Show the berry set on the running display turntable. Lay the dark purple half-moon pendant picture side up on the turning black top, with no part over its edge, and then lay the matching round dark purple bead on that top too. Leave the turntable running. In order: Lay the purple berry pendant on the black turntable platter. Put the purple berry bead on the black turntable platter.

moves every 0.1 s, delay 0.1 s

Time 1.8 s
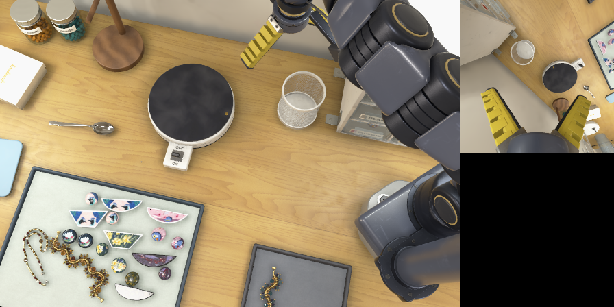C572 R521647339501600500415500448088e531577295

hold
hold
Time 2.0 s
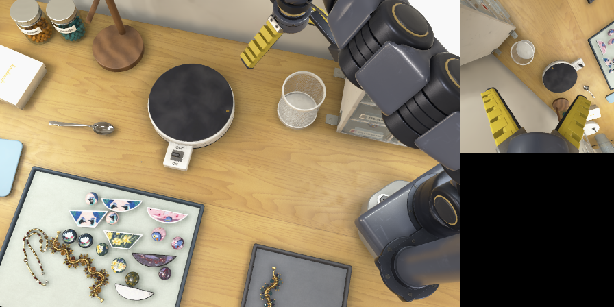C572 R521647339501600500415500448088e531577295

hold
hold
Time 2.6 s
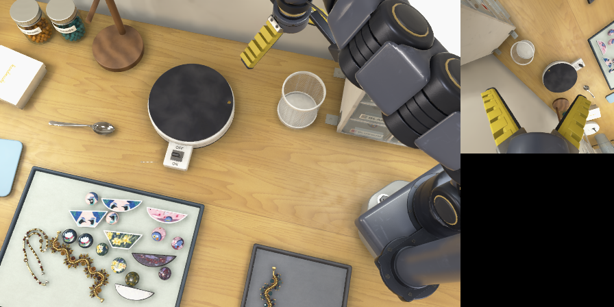C572 R521647339501600500415500448088e531577295

hold
hold
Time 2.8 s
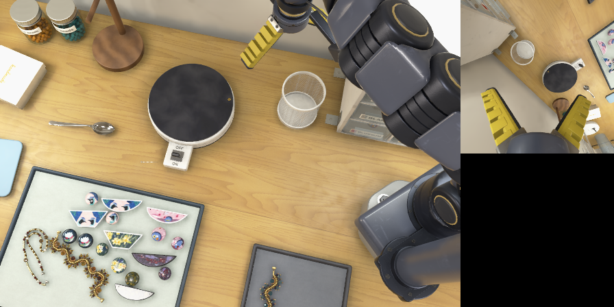C572 R521647339501600500415500448088e531577295

hold
hold
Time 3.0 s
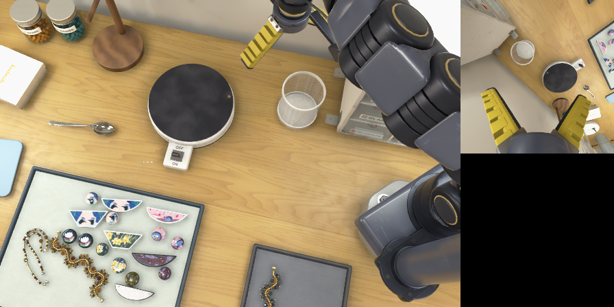C572 R521647339501600500415500448088e531577295

hold
hold
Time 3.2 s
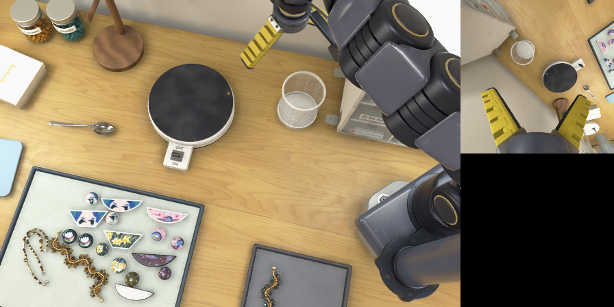C572 R521647339501600500415500448088e531577295

hold
hold
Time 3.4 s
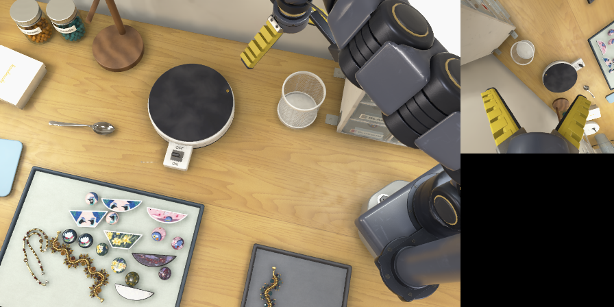C572 R521647339501600500415500448088e531577295

hold
hold
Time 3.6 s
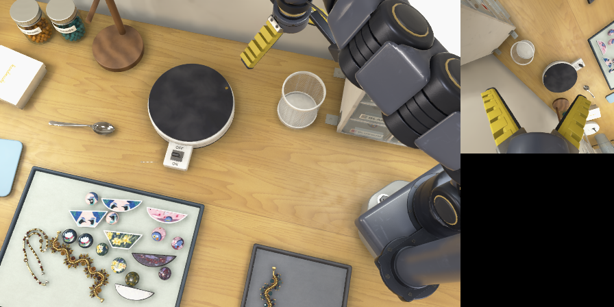C572 R521647339501600500415500448088e531577295

hold
hold
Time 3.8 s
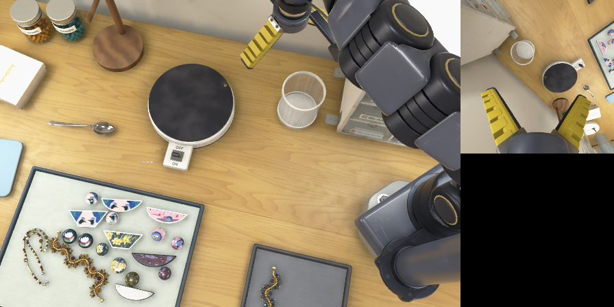C572 R521647339501600500415500448088e531577295

hold
hold
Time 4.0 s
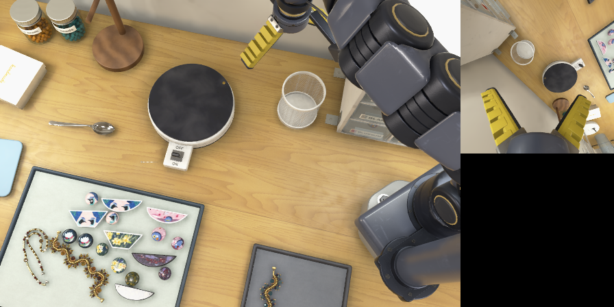C572 R521647339501600500415500448088e531577295

hold
R499501499500501500460
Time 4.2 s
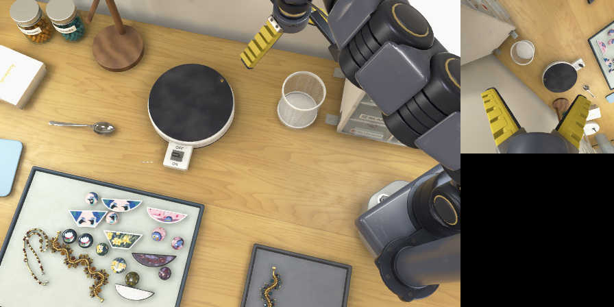C572 R521647339501600500415500448088e531577295

R494504494499503500460e499499499
R488509488498507501460e497499497
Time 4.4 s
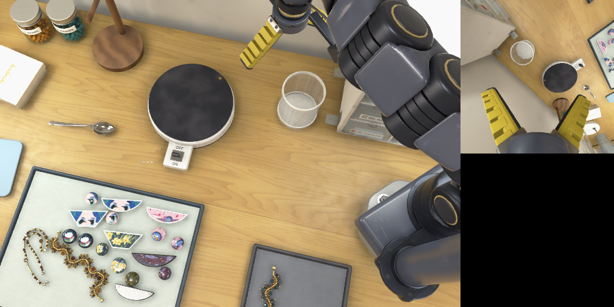C572 R521647338501600500414500449083e530577295

R481514482498512502461e495502494
R477516478497516502500e494502493
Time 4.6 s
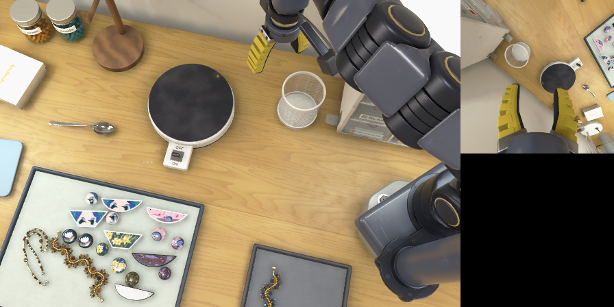C572 R516650334499600498410498457038e529577293

R478516476496518502500
R481515477496518502500
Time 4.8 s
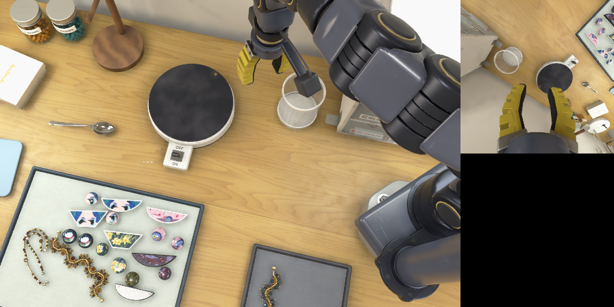C572 R512653330498600496406497467037e528577293

R483513479496518503500
R484513480496519503500
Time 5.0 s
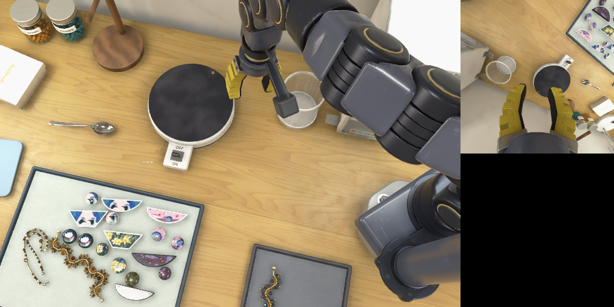C572 R508656325496600494402494480037e527579291

R485512480496519503500
R485511480496518503500e497500496
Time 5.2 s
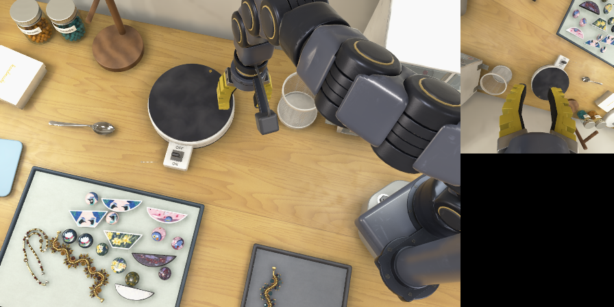C572 R505659321492599492400492495037e526581289

R486511480496518502500e497499497
R487512481496518502500e496503494
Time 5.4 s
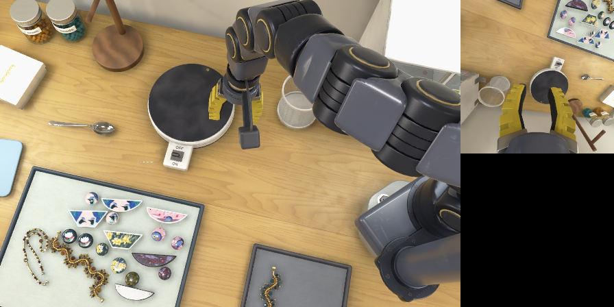C572 R502662317489599490401490508037e525581288

R488511481496518502500
R488510482496518502500
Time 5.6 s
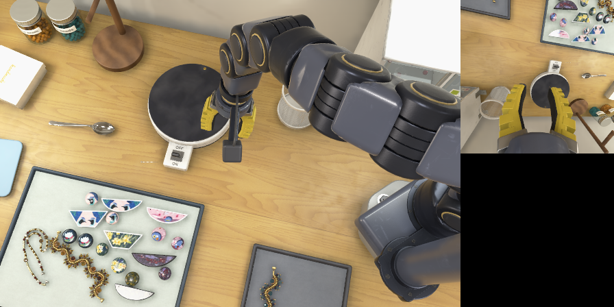C572 R499664313486598489403489522037e524581286

R488510482496518503500
R488510481496518503500
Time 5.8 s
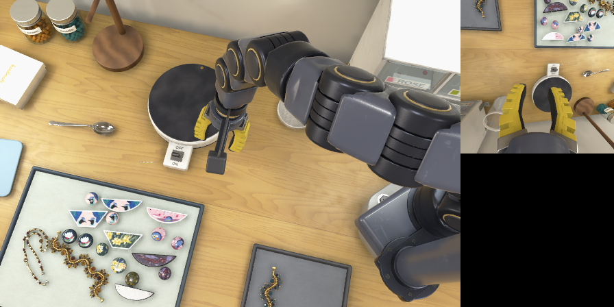C572 R496667309483598489407488536037e523583284

R489510482496518502500
R490511481496518502500
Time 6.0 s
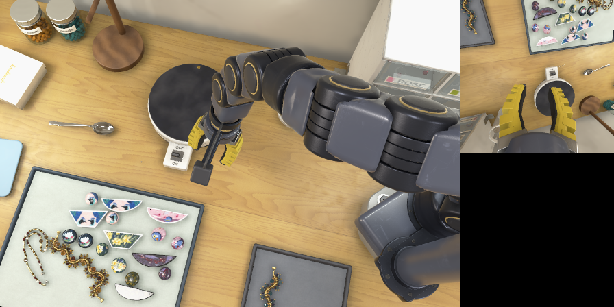C572 R493669304479597489415488552037e522584282

R489511481496518502500
R489511481496518502500
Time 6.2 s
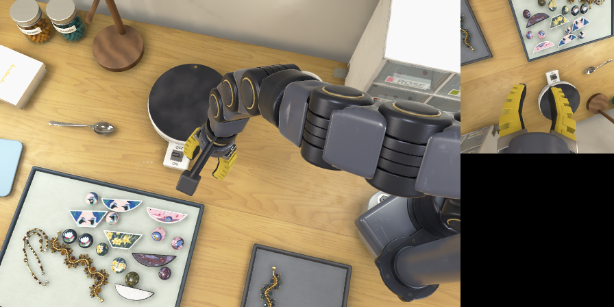C572 R491672300476596489423488563037e521585280

R489510481496518503500
R489510480496519503500
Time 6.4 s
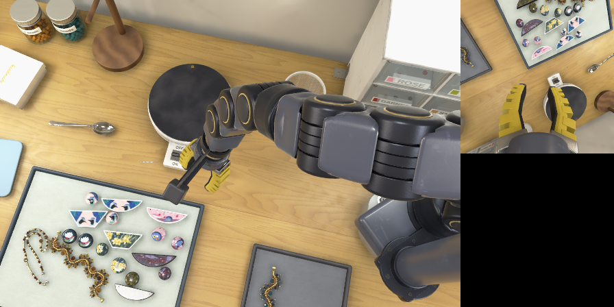C572 R489674297473596490431488571037e521585280

R488511480496518502500
R488512480496518502500
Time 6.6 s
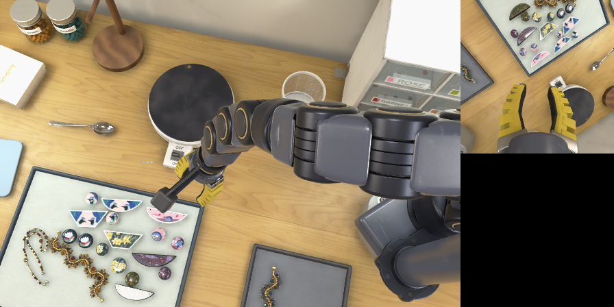C572 R486676292470595491442489581037e520586279

R488512479496518503500
R489512479496518503500
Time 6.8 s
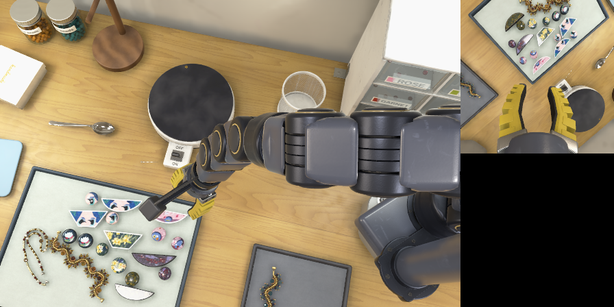C572 R483680287466594493456491590037e517587278

R489513478496518502500
R488515477496519502500
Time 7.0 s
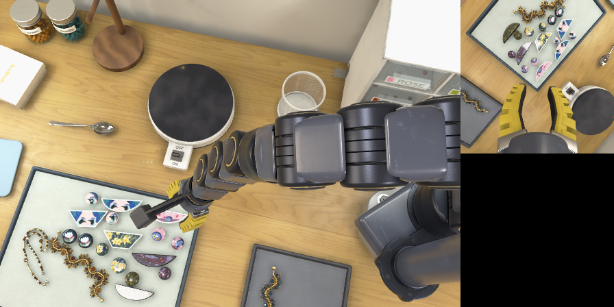C572 R481683282464593495469493595037e515590276

R487516476496519502500
R485518475496518502500
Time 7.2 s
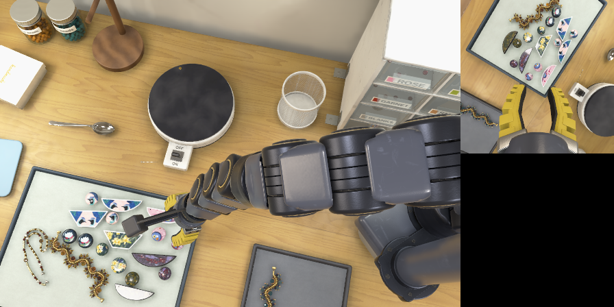C572 R479685279463593498480495598037e514592273

R483522475496518502500
R483525476497516503500
